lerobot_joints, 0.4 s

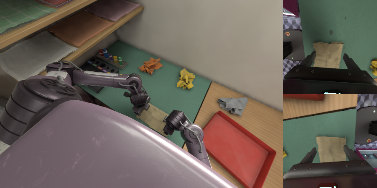R joints 1 10 -42 106 -37 -91 -10, 352 5 85, 21 0 -98, -98 -1 -21, 92. L joints 29 56 -63 118 -67 -49 42, 353 194 85, 22 0 -97, 97 0 22, 92. Torso joints 854. Base. Head 35 59. Camera 108 40 749, 42 29 -86, 57 -82 0
{"right_j1.pos": 0.6, "right_j2.pos": 10.1, "right_j3.pos": -42.2, "right_j4.pos": 106.2, "right_j5.pos": -37.2, "right_j6.pos": -91.2, "right_j7.pos": -9.9, "right_grip.pos": 83, "left_j1.pos": 29.1, "left_j2.pos": 55.9, "left_j3.pos": -63.1, "left_j4.pos": 118.4, "left_j5.pos": -67.0, "left_j6.pos": -48.7, "left_j7.pos": 41.9, "left_grip.pos": 84, "t1.pos": 853.8, "forward.pos": 0.0, "left.pos": 0.0, "turn_left.pos": 0.0, "pan.pos": 34.8, "tilt.pos": 59.4}

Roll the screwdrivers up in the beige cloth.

{"right_j1.pos": 0.9, "right_j2.pos": -5.9, "right_j3.pos": -23.9, "right_j4.pos": 94.7, "right_j5.pos": -41.4, "right_j6.pos": -98.5, "right_j7.pos": -25.3, "right_grip.pos": 83, "left_j1.pos": 42.3, "left_j2.pos": 47.6, "left_j3.pos": -66.9, "left_j4.pos": 102.2, "left_j5.pos": -80.2, "left_j6.pos": -33.6, "left_j7.pos": 45.0, "left_grip.pos": 84, "t1.pos": 854.5, "forward.pos": 0.0, "left.pos": 0.2, "turn_left.pos": 0.0, "pan.pos": 34.8, "tilt.pos": 59.4}
